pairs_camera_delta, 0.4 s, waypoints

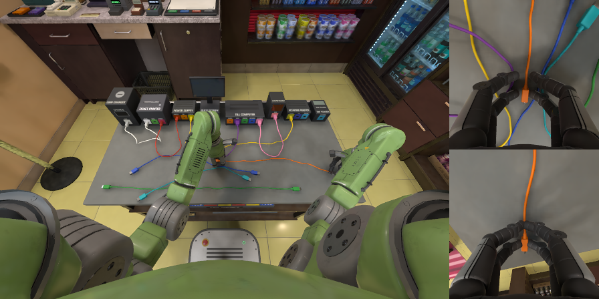R 489 99 711, 1 53 85, 27 -82 51, 0, tips 19 -4 147, 18 5 146, -18 11 146, -18 -10 145. L -21 44 743, 15 52 84, 6 85 -53, 16, tips 18 16 146, 18 -16 146, -18 -16 146, -18 17 146. Base. Head 0 58. Camera 672, 0 -53 -85

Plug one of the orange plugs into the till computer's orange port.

R: position x=+0 y=+0 z=+1 rotation rx=-0.1 ry=+0.0 rz=+0.0 grip=+1 thumb thumb_x=+0 thumb_y=+32 thumb_z=-22 index index_x=+0 index_y=-42 index_z=-34 middle middle_x=+0 middle_y=-41 middle_z=-29 ring ring_x=+0 ring_y=+40 ring_z=-29 | L: position x=+0 y=+1 z=+3 rotation rx=-0.1 ry=-4.9 rz=+3.0 grip=-9 thumb thumb_x=+0 thumb_y=-5 thumb_z=+0 index index_x=+0 index_y=+4 index_z=+0 middle middle_x=+0 middle_y=+4 middle_z=+0 ring ring_x=+0 ring_y=-5 ring_z=+0 | base forward=+0 left=+0 turn_left=+0.0 | head pan=-0.2 tilt=-0.1
